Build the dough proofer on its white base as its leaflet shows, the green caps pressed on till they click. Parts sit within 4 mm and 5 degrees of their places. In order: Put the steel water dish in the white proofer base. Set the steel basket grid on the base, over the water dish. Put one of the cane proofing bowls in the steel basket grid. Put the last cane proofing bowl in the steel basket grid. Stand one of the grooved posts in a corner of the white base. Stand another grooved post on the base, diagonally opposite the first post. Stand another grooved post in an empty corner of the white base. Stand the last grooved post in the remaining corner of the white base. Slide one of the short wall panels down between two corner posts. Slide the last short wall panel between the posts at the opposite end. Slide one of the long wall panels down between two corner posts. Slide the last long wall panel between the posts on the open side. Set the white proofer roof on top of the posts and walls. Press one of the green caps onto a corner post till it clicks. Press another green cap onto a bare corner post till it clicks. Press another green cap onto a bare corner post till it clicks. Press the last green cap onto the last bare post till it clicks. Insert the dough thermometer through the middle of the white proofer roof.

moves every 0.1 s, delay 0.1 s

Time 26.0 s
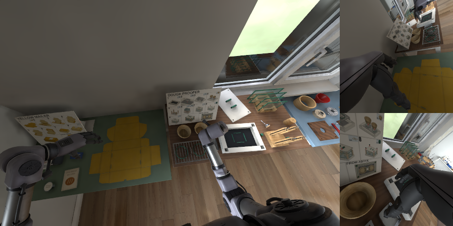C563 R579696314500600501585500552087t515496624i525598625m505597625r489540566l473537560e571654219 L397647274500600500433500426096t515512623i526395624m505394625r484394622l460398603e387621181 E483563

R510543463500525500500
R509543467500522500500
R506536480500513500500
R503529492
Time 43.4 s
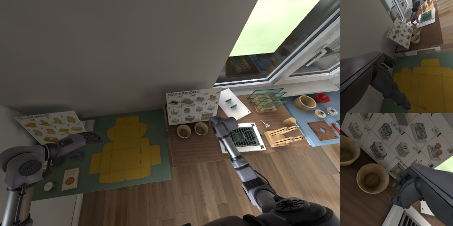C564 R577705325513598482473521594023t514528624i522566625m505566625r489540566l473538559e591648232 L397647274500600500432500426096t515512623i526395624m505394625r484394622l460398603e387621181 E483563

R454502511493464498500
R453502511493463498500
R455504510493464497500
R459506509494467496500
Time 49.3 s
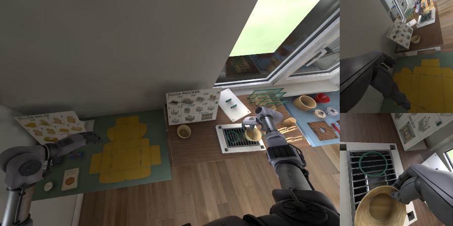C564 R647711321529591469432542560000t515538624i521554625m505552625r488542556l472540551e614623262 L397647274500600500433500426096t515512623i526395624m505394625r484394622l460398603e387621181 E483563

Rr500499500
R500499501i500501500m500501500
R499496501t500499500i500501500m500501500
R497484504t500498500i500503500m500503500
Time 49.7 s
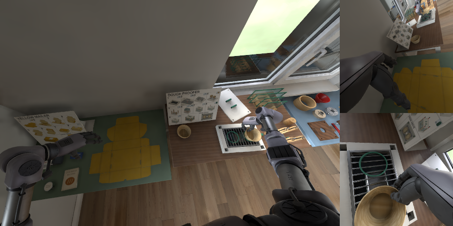C564 R647711321528591469432542560004t515536625i521556625m505553626r488542556l472540551e614623262 L397647274500600500433500426096t515512623i526395624m505394625r484394622l460398603e387621181 E483563

R491471506500501500500t500493500i501506500m500508500r500499503l500499502
R476468509500507500500t500492500i501509500m500511500r500499505l500499504
R458475510501513500500t500495500i501506501r500499505l501498505
R443489509501519500500t500498500r500499506l500499505
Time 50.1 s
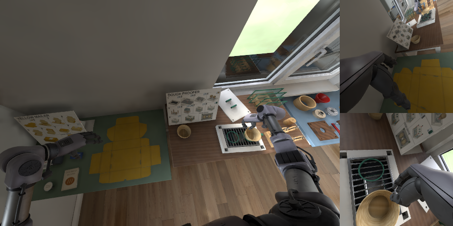C563 R643701324528591468434542562016t515530625i522562625m505561626r488541559l473539553e620621255 L397647274500600500433500426096t515512623i526395624m505394625r484394622l460398603e387621181 E483563

R435500508501524500500i500501500l500499504
R431507508501526501500r500500503
R432507508501525501500r500500502
R432506509501526500500
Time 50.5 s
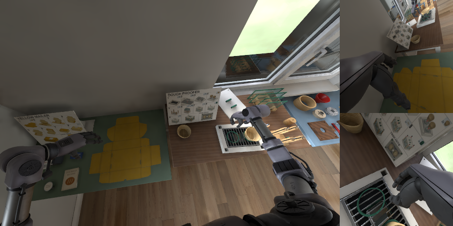C564 R617699327518591462456541580022t515528625i522565625m505565626r489540565l473537559e617628248 L397647274500600500433500426096t515512623i526395624m505394625r484394622l460398603e387621181 E483563

R432507509501526500500
R432507508501525500500
R432507508501525499500
R433506508501525499500
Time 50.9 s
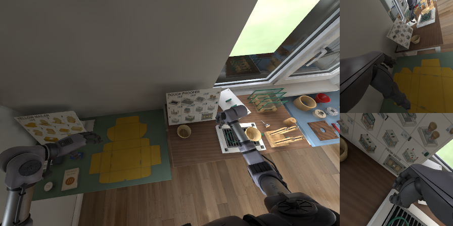C564 R589702330503592460488540591022t515528625i522565625m505565626r489540566l473537559e597642247 L397647274500600500432500426096t515512623i526395624m505394625r484394622l460398603e387621181 E483563

R434507507501525499500
R433507507501525499500
R433507507501525499500
R433508507501525499500
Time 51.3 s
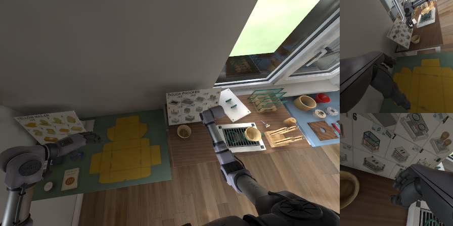C564 R561705333490592463522539590022t515528625i522565625m505565626r489540566l473537559e569650248 L397647274500600500433500426096t515512623i526395624m505394625r484394622l460398603e387621181 E483563

R439511505500522499500
R459518500500514499500
R479524496500507499500
R494519495
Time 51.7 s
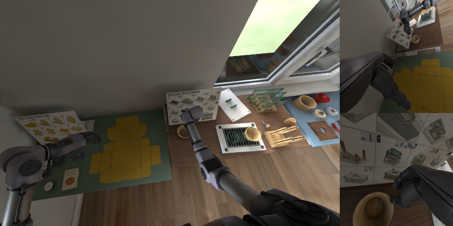C563 R536709335480592468548538579022t515528625i522565625m505565626r489540566l473537559e547648251 L397647274500600500433500426096t515512623i526395624m505394625r484394622l460398603e387621181 E483563

hold
hold
R501500500
hold
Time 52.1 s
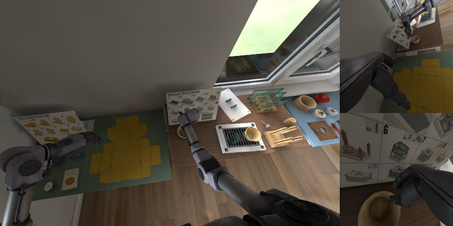C563 R534714334480593468550538578022t515528625i522565625m505565626r489540566l473537559e545648250 L397647274500600500433500426096t515512623i526395624m505394625r484394622l460398603e387621181 E483563

hold
R500508498t500504500i500497500m500496500
R499516497t500506500i500495500m500494500
R498520495m500494500
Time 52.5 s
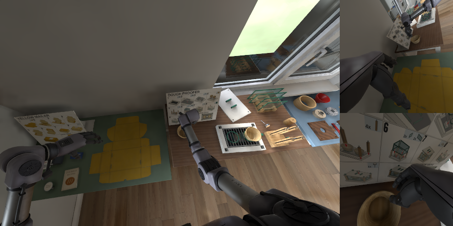C563 R534716334480593468549538578019t515530625i522564625m505563626r489540566l473537559e545648250 L397647274500600500433500426096t515512623i526395624m505394625r484394622l460398603e387621181 E483563

R497518496t500505500i500495500m500494500
R498513496t500505500i500495500m500494500
R499508498t500505500i500495500m500494500
Rt500501500i500495500m500494500
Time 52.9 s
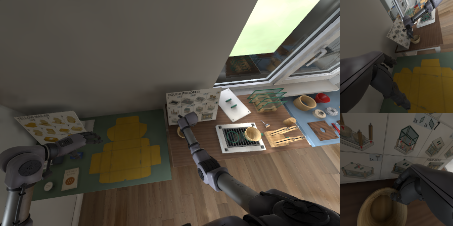C564 R533722332480593468549538578006t515536625i521558625m505556626r489540566l473537559e545648250 L397647274500600500433500426096t515512623i526395624m505394625r484394622l460398603e387621181 E483563

R500501500i500495500m500499499
Rt500502499m500498499
Rt501510497i500498499m500496498r500500499
R501498500t501516495i500496498m500492497r500500497l500500498
